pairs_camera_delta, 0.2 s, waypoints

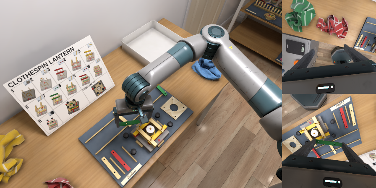R -35 116 833, -8 53 85, -98 13 -17, 114. L -287 367 461, -3 56 83, 37 -77 53, 128. Base. Camera 898, 3 -56 -83

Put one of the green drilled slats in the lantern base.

R: position x=+41 y=-10 z=+9 rotation rx=-0.4 ry=-13.9 rz=-26.2 grip=-10 | L: position x=+0 y=+0 z=+0 | base forward=+0 left=+0 turn_left=+0.0
